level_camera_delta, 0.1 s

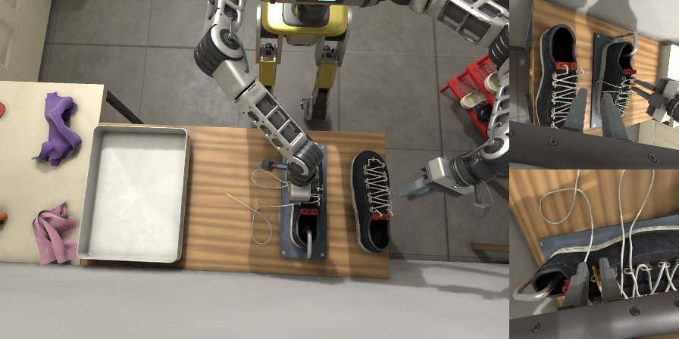R 104 899 94, -1 96 -29, 4 29 96, 16. L 357 771 82, -52 81 -27, -86 -47 21, 20. Base. Camera 1866, -1 98 18, 100 1 0

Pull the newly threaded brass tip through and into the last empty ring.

R500502499500500500500 L500500500 B500500500
